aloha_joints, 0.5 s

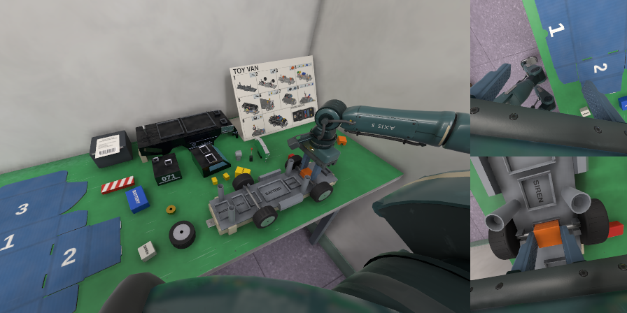R joints 69 82 -83 107 -97 78 -64, 380 -425 65, 0 0 -100, 100 0 0, 35. L joints 90 93 -79 130 -83 99 -82, 298 378 197, -1 1 -100, 87 -49 -1, 110. Torso joints 382. Base. Head -25 43. Camera 104 -35 516, 67 -31 -68, -42 -91 0
[1.563, 1.628, -1.380, 2.269, -1.453, 1.721, -1.438, 1.00, 1.209, 1.438, -1.450, 1.875, -1.692, 1.359, -1.125, 0.31, 0.382, 0.000, 0.000, 0.000, -0.436, 0.747]

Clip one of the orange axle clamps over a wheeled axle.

[1.564, 1.620, -1.379, 2.266, -1.452, 1.725, -1.433, 1.00, 1.185, 1.421, -1.466, 1.857, -1.713, 1.328, -1.121, 0.00, 0.382, 0.000, 0.000, 0.000, -0.436, 0.747]
